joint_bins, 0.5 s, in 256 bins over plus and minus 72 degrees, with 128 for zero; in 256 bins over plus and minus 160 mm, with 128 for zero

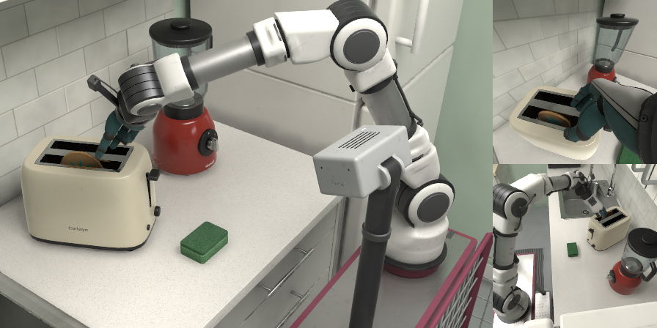R joints -54 23 -8 86 -40 64 141, 798 290 1149, 42 31 -85, 41 -90 -13, 45, tips 15 17 125, 24 77 126, 6 76 125, -11 40 66. Camera -66 1066 1841, 47 -70 -54, -82 -57 2

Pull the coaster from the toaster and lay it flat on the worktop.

130 141 128 108 126 139 112 66 128 136 126 128 122 127 128 125 127 129 128 127
